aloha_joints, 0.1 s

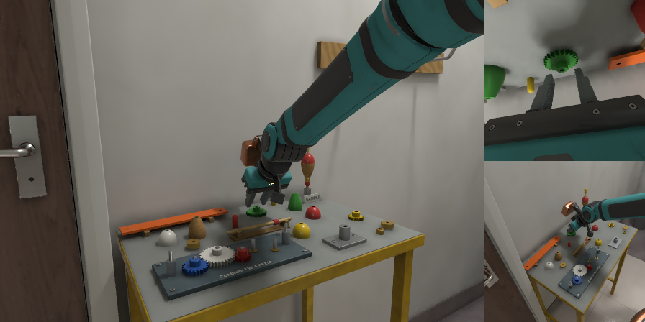R joints -24 4 115 6 22 -8, 727 306 37, 57 29 -77, -46 89 0, 35. Camera -78 287 289, 98 7 -17, 6 -100 -2
[-0.419, 0.063, 1.999, 0.098, 0.384, -0.137, 0.31]

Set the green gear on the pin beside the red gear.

[-0.419, 0.071, 2.014, 0.104, 0.360, -0.143, 0.32]
